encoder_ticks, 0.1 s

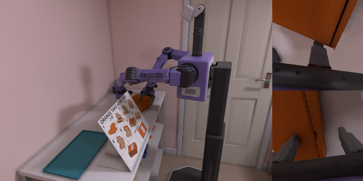R joints 101 22 58 113 -89 -74 32, 439 -44 76, 28 -2 -96, -96 6 -28, 94. L joints 93 16 59 65 -44 -48 45, 623 21 75, 15 -41 -90, 8 91 -41, 0. Torso joints 837. Base. Camera -133 1180 671, 45 -83 -34, -89 -46 -4
3194,2297,2713,3339,1034,1202,2416,94,3105,2228,2718,2790,1543,1500,2555,0,837,0,0,2048

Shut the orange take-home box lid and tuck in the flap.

3191,2295,2712,3334,1036,1205,2411,94,3104,2227,2718,2788,1544,1499,2554,0,837,0,0,2048
